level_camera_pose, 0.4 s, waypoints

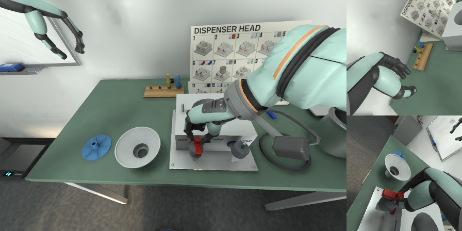R 43 249 148, -5 100 -4, -93 -3 36, 4, tips 14 28 104, 14 51 105, 5 38 52. L -252 106 313, 0 100 0, -55 0 -84, 26, tips 12 -20 104, 21 -58 106, 5 -59 106. Base. Camera 392, -4 75 66, 100 5 0
R511562287495600496407497536004t500500500i500500500m500500500 L437526328500600500445500416026t500500500i500500500m500500500 B500500500

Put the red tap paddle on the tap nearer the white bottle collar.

R511565287495600496407497536000t501511497i502490497
